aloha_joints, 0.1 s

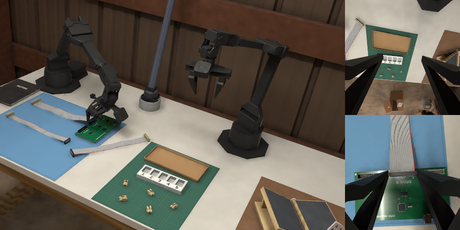R joints 62 36 77 -11 93 -22, 289 -123 841, -4 -46 -89, -100 7 1, 47. L joints 32 -13 90 -3 104 34, 302 331 1101, 2 4 -100, -4 100 4, 66. Camera 1460 620 1692, -82 -28 -50, -39 92 12
[0.556, -0.235, 1.568, -0.046, 1.813, 0.587, 1.00, 1.077, 0.625, 1.338, -0.184, 1.625, -0.392, 0.71]

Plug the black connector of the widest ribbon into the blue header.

[0.556, -0.235, 1.568, -0.046, 1.813, 0.587, 1.00, 1.078, 0.629, 1.335, -0.183, 1.628, -0.392, 0.64]
